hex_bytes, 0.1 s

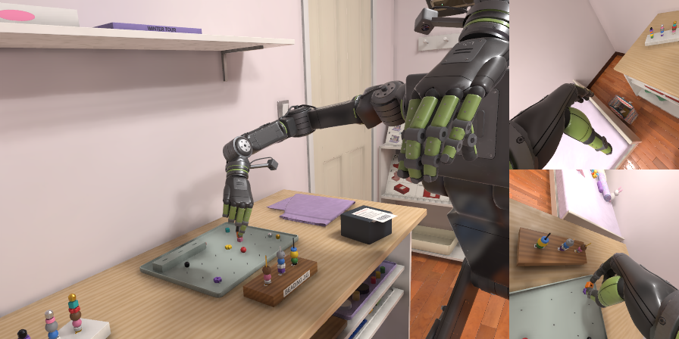R -66 383 981, -21 98 -4, 20 0 -98, 2, tips 15 35 124, 16 60 125, 7 44 66, -10 42 58, -22 41 53. L 213 108 459, 0 100 0, 85 0 53, 96, tips 15 12 123, 21 -106 124, 4 -106 125, -13 -107 122, -28 -104 102. Base. Camera 511, -2 22 97, 100 7 0

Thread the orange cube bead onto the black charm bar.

9178897887C67FC708FFA80080080080B7F08018008037F1800800800800800800800800800800800800000800800800800800800800800800800800800800800800800800800
